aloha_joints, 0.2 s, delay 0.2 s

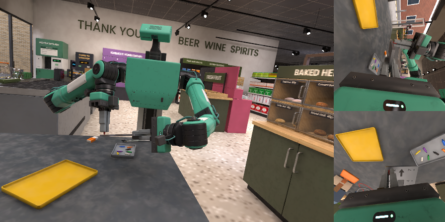R joints 62 27 -50 99 -125 101 164, 664 -128 134, 32 12 -94, -89 37 -26, 5. L joints 64 7 -41 44 -64 98 -8, 692 -11 132, -46 -85 -25, -31 -11 94, 6. Torso joints 564. Camera 1326 50 343, -98 5 -18, 3 99 11
[1.110, 0.127, -0.722, 0.761, -1.122, 1.719, -0.146, 0.05, 1.086, 0.478, -0.869, 1.730, -2.186, 1.766, 2.860, 0.04, 0.564]

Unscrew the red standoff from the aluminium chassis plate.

[1.109, 0.127, -0.720, 0.761, -1.119, 1.719, -0.146, 0.00, 1.110, 0.495, -0.908, 1.733, -2.166, 1.742, 2.675, 0.00, 0.564]
